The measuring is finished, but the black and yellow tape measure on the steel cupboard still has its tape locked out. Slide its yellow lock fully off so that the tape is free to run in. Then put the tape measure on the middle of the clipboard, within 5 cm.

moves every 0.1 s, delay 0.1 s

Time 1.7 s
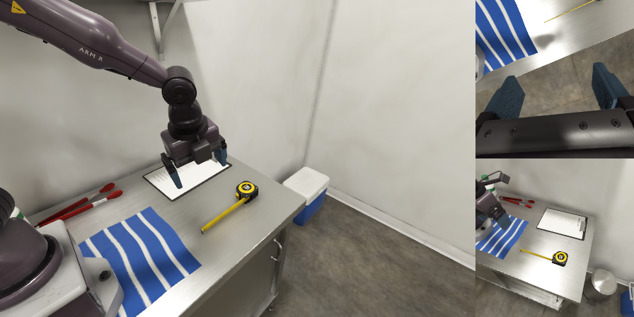C533 R481569345504598521582485555094e418485308

hold
R500500502501502501500
R501501505503505502500
R502502509505509503500
R503502512506513504500
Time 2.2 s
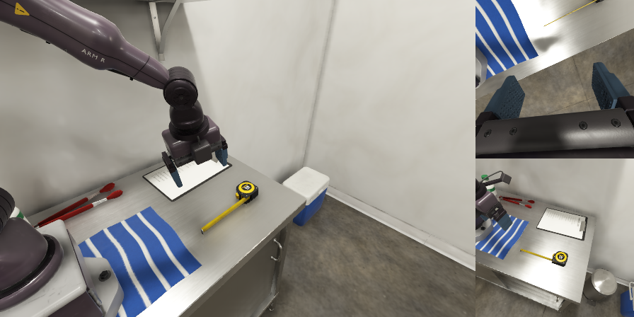C533 R481569346503597524585485550094e419485309

R503502514507515505500
R503503514508516504500
R504504515508516503500
R504504515508516503500
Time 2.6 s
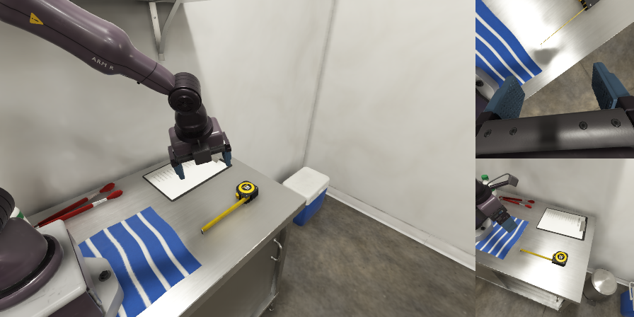C533 R482571353504593535596487524094e422486310

R504504515509516503500
R504504515508517503500
R505505515508517502500
R505505515508517501500
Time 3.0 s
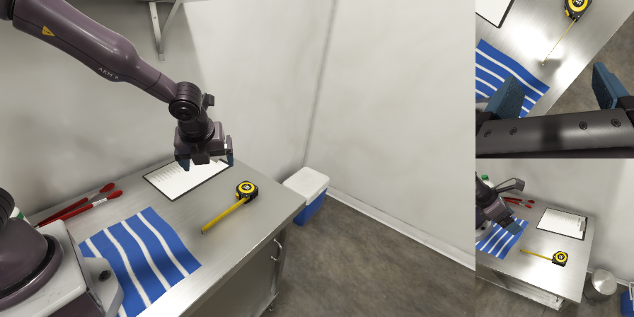C533 R484572359510589544599489500094e423486311

R505505515507517501500
R505505515507517501500
R505506515507517500500
R505507515507517500500
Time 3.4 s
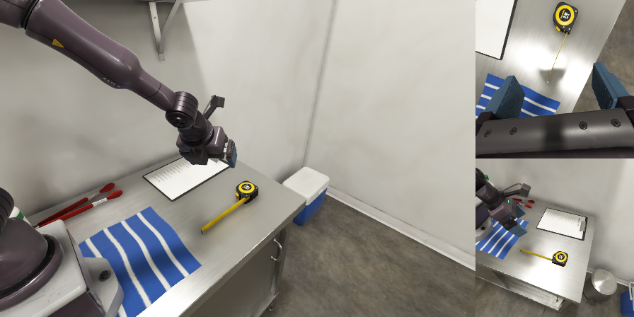C533 R486575366521584550596492473094e425487313

R505507514507517499500
R505507514506517499500
R505506512505514499500
R503503508503509499500
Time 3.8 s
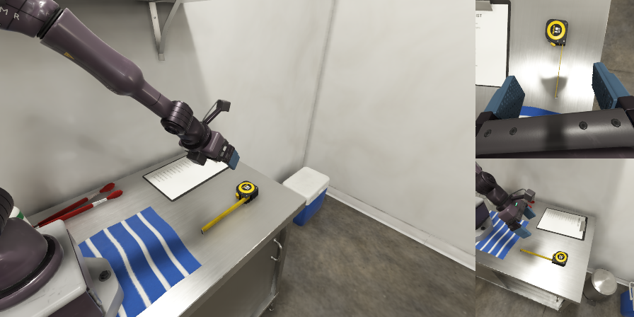C533 R489578373536579551585496447094e428488316

R502502505502506499500
R502502505502506499500
R502505504501506500500e511503494
R501505504501505500500e519505486
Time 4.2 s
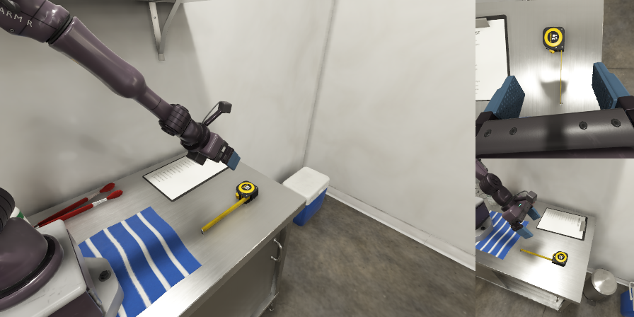C533 R490579375541577549580496440094e430489316

R502503506502508500500e526508479
R504504510504513498500e530512483
R506506514505516497500e529515495
R506507516505517497500e525515506
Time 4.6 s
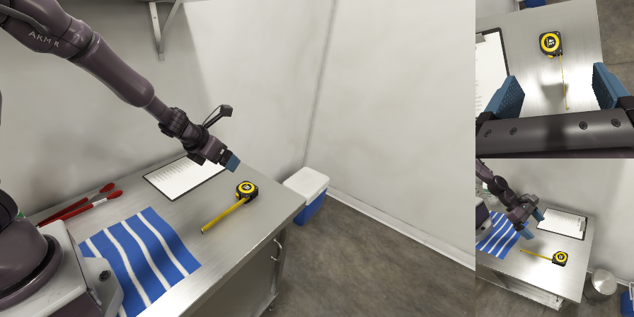C533 R491582378550574545569498428094e440492309

R505509515504518498500
R505511514504518498500
R505512513503518497500
R505512513502518497500
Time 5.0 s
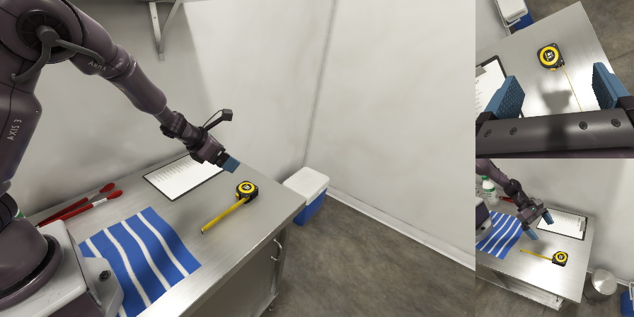C533 R494587385565569532543501410094e452501316

R505512513502518497500
R505513512502518497500
R504514512501519497500
R505514513500519497500
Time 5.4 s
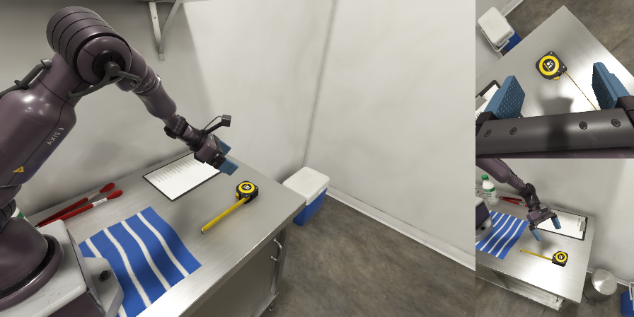C533 R496592390573566516520502402094e456508325

R504515513500518497500
R504516512500518497500
R504517513500518498500
R504518513500518498500
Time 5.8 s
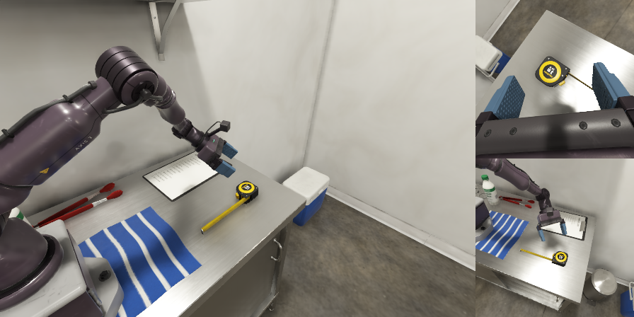C533 R498599396578563494491502400094e458519339

R504519513499518497500
R504521513499518497500
R503522512499517498500
R503522511498515499500
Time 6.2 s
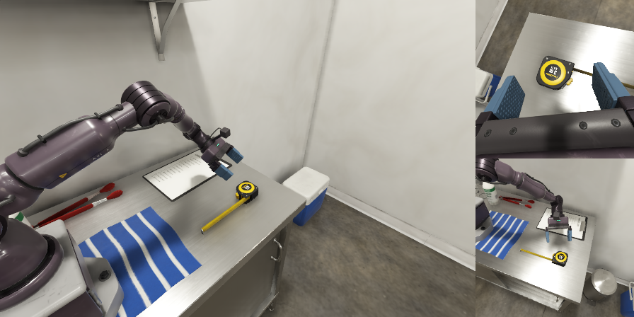C533 R499608402575560472464502407094e457534352

R502519509498512499500
R501514506499509499500
R501509504500505499500
hold
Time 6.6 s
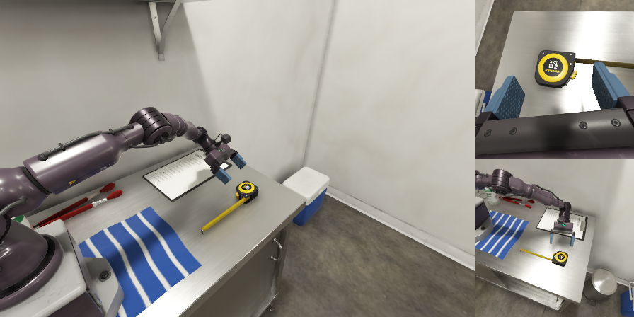C533 R500615405570558458448500415094e453550361

R501501500500500500500
R500500500
hold
R502502499
R505507498
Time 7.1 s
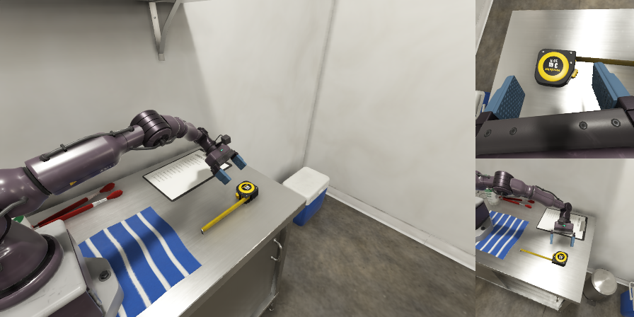C533 R500616405569558457448500415094e452552361

R509513496500501500500
R511518495500502500500
R511520494
R509519495
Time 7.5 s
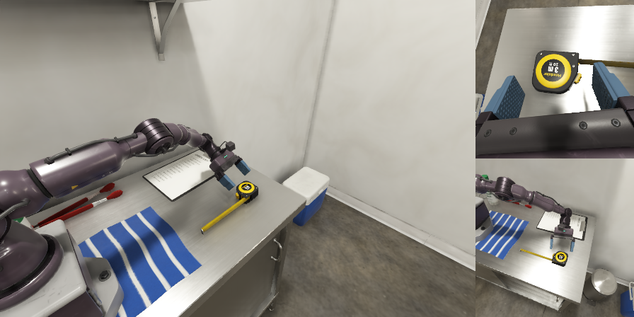C533 R505623403569558456446500416094e453559361

R508517495
R507514496
R505511497
R503509498
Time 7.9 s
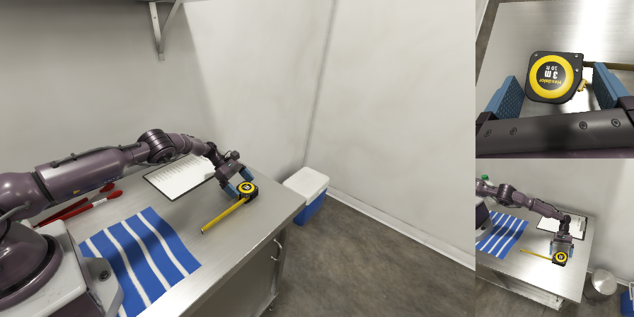C533 R507629401569558456446500416094e453563361

R502506499
hold
hold
R500500500500501500500
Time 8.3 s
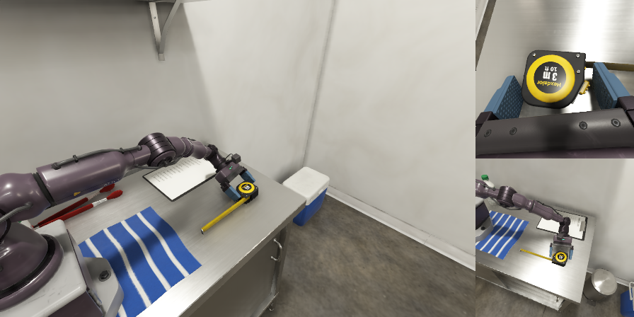C533 R508631401569558456446500416094e453565361

hold
hold
R500500500500500500464
hold
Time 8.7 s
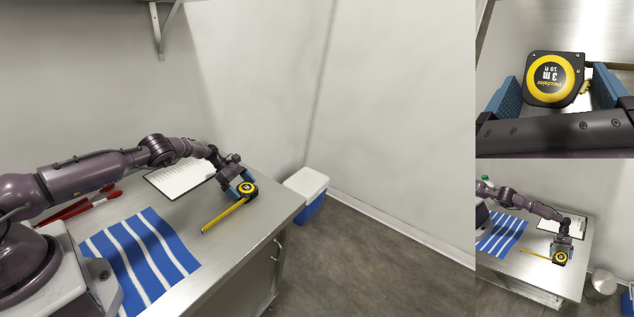C533 R508631401568558455445500416086e452566361

hold
hold
hold
hold
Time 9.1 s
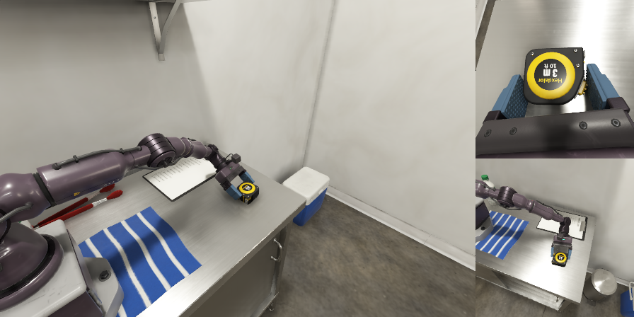C533 R508631401568558456445500416079e452566361

R498490501500498499500
R495479503500496499500
R489470508500492500500
R482469513500487500500
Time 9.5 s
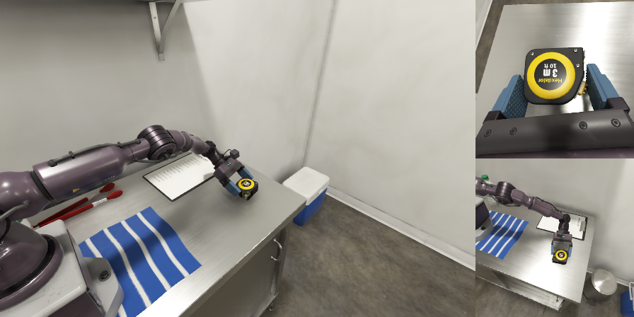C533 R507625402571558459450500414079e454560361

R476475517500484500500
R472484518499482500500
R470491519499482500500e495482500
R471496519500482500500
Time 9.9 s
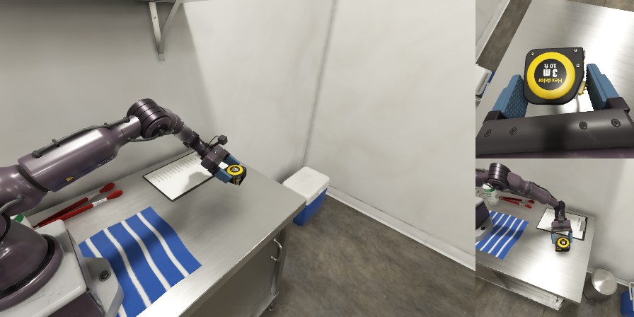C533 R495616409579558478473500404079e453545359

R472498519500482500500
R472499519500481500500
R472499519500481500500
R473500518500482500500
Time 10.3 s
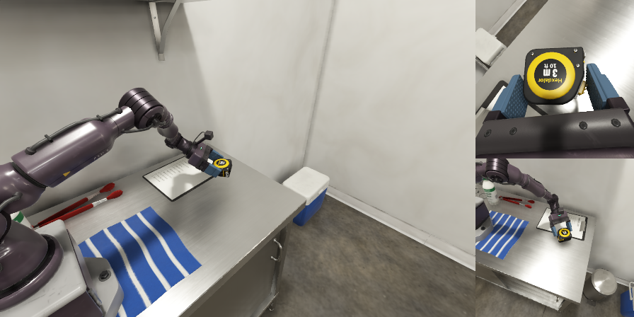C533 R483615418582558501502500400078e450539360

R472499518500482500500
R472499518500482500500
R471499518501481500500
R470499519501481500500
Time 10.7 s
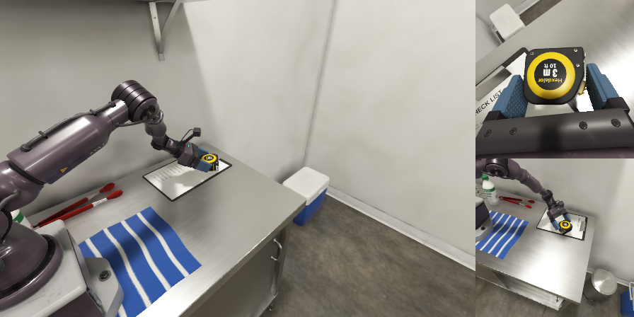C533 R470615426578558524529500404078e447536361

R470501519500482500500
R469503519500483500500
R470507517500484500500
R473512515500486500500
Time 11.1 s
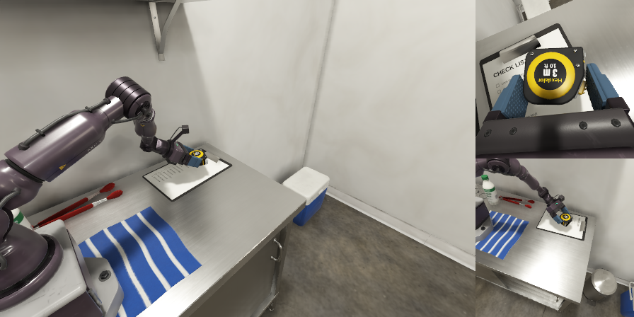C533 R456616434568558544554500416078e444535363

R478517513500488500500
R483519510500490500500
R489520506500493500500
R494519504
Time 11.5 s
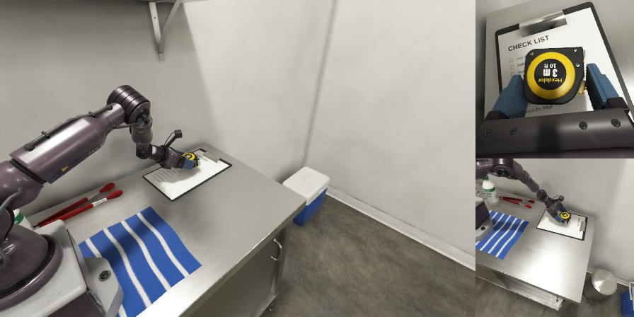C533 R447625439559558556569500427078e441541367

R496516502
R497511501
R499505500
hold
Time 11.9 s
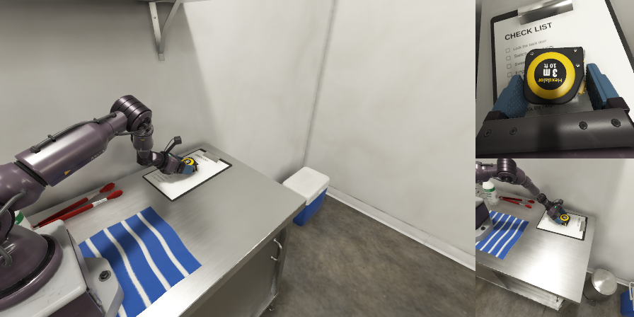C533 R446630440559558556569500427079e440546368

hold
R500501500500500500515
hold
hold
hold
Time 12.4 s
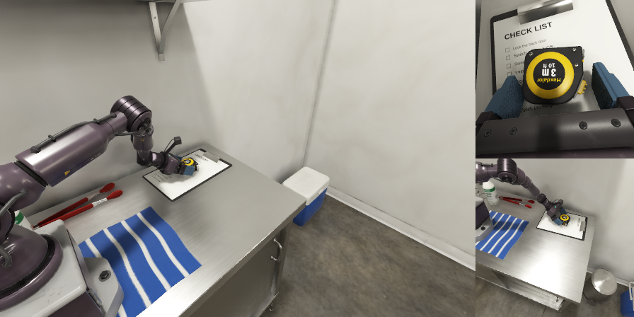C533 R446631440559558556569500427093e440546369

R498495498
R495488494
R490479490
R485470486
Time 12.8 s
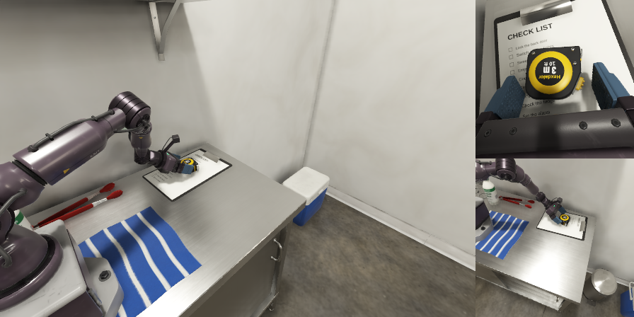C533 R443625438559558556569500428093e440541367

R482464483
R482463483
R485469486
R489477490
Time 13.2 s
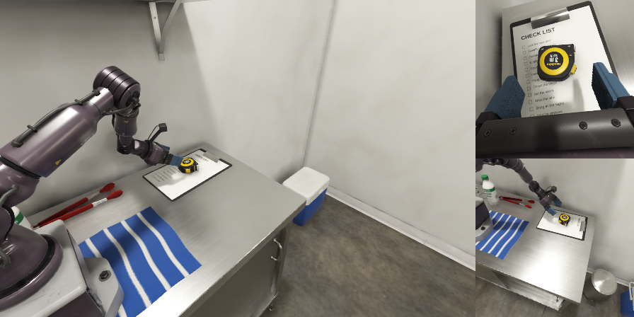C533 R437612431559558556569500428093e439530364

R493486494
R497495497
hold
hold
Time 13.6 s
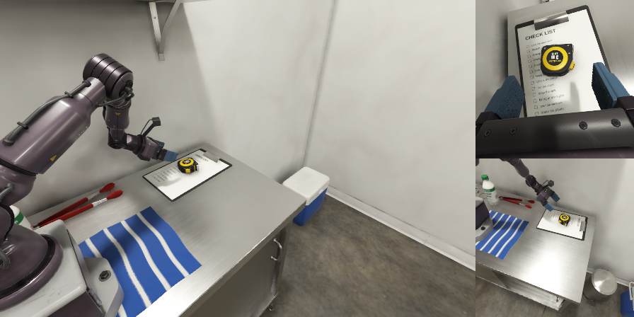C533 R434607429559558556569500427093e438524361

hold
hold
hold
hold
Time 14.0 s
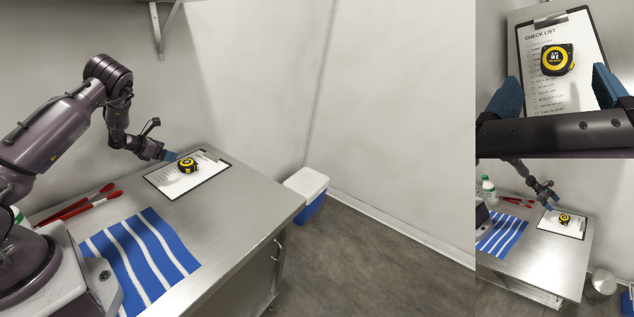C533 R434607429559558556569500427093e438524361

hold
hold
hold
hold
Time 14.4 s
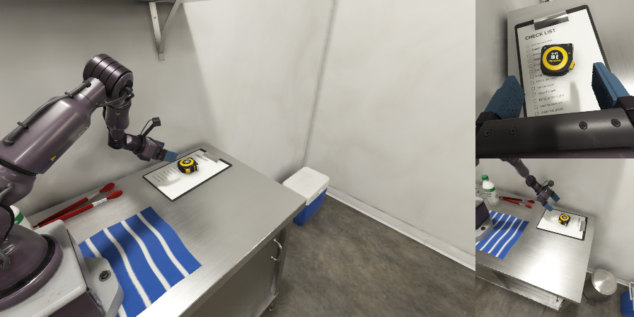C533 R434607429559558556569500427093e438524361

done
